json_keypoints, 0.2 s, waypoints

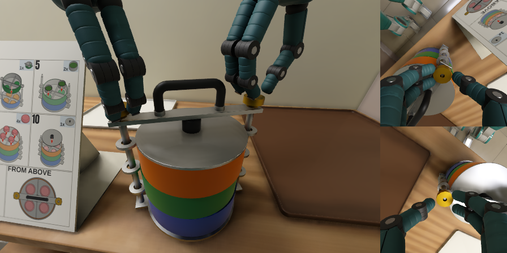R 405 -97 208, -1 5 -100, -47 88 5, 25, tips 0 -22 145, 12 20 146, -12 20 146. L 373 84 197, 2 -5 -100, 78 63 -2, 24, tips 0 21 145, 12 -20 147, -12 -20 147. Base. Head -1 30. Camera 198 -2 261, 87 -1 -50, -1 -100 0
{"right": {"points": [406.3, -102.4, 327.8, 414.9, -116.3, 206.8, 394.1, -76.8, 209.0], "thumb": [0.0, -21.6, 145.5], "index": [11.5, 20.4, 146.4], "middle": [-11.5, 20.1, 146.1]}, "left": {"points": [371.2, 90.6, 316.4, 390.6, 98.0, 196.1, 356.0, 70.1, 197.1], "thumb": [0.0, 21.3, 145.0], "index": [11.5, -20.5, 146.7], "middle": [-11.5, -19.9, 146.5]}, "base": [0.0, 0.0, 0.000], "head": [-0.013, 0.525]}

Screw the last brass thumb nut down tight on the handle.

{"right": {"points": [406.7, -100.4, 328.0, 423.9, -108.0, 207.4, 387.1, -82.6, 208.9], "thumb": [0.0, -21.7, 145.4], "index": [11.5, 20.2, 146.4], "middle": [-11.5, 20.2, 146.0]}, "left": {"points": [373.5, 90.5, 315.5, 386.2, 98.3, 195.0, 359.9, 72.0, 196.3], "thumb": [0.0, 17.7, 145.0], "index": [11.5, -15.9, 146.7], "middle": [-11.5, -21.0, 146.5]}}
